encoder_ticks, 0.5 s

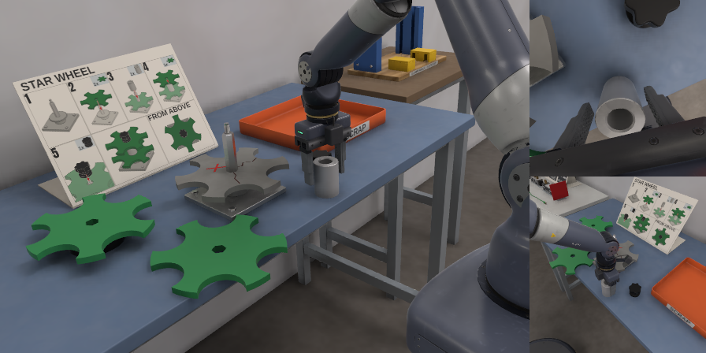R joints 3 43 85 0 53 0, 533 -24 48, 0 0 -100, -5 -100 0, 72. Torso joints 517. Base. Camera -202 621 519, 75 -50 -43, -59 -80 -9
2080,2533,3013,2046,2647,2051,72,517,0,0,2048

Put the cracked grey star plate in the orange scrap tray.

2074,2466,3007,2053,2697,2042,72,517,0,0,2048
